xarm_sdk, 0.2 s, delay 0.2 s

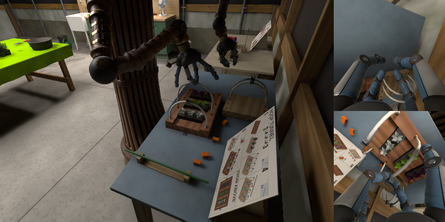R 481 -15 1050, 33 13 -94, -36 93 0, 9, tips 0 -13 177, 118 0 177, 0 15 178, -116 0 176. L 430 464 999, 35 22 -91, 21 93 30, 39, tips 0 30 179, 29 0 179, 0 -29 179, -29 0 179. Base. Camera 1027 -750 1510, -59 55 -58, 70 71 -4
right.set_servo_cartesian([480.9, -14.5, 1050.3, 179.9, 20.6, -158.8])
right.set_gripper_position(40)
right.move_thumb(0.0, -13.4, 177.5)
right.move_index(117.6, 0.0, 176.6)
right.move_middle(0.3, 15.5, 177.8)
right.move_ring(-116.0, 0.0, 176.4)
left.set_servo_cartesian([430.5, 464.1, 998.8, 161.6, 15.9, 161.9])
left.set_gripper_position(170)
left.move_thumb(0.0, 29.5, 178.8)
left.move_index(29.0, 0.2, 179.0)
left.move_middle(0.1, -29.1, 178.6)
left.move_ring(-28.9, -0.2, 178.7)
base.move(0.0, 0.0, 0.0)

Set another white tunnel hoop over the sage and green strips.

right.set_servo_cartesian([482.3, -14.5, 1046.4, 179.2, 20.3, -158.5])
right.set_gripper_position(0)
right.move_thumb(0.0, 7.2, 163.2)
right.move_index(117.3, 0.0, 176.8)
right.move_middle(0.2, -16.3, 155.1)
right.move_ring(-116.1, 0.0, 176.3)
left.set_servo_cartesian([430.0, 463.7, 999.1, 161.5, 15.9, 161.9])
left.set_gripper_position(167)
left.move_thumb(0.0, 29.6, 179.4)
left.move_index(28.7, 0.2, 179.0)
left.move_middle(0.1, -29.0, 178.6)
left.move_ring(-29.2, -0.2, 178.9)
base.move(0.0, 0.1, 0.0)
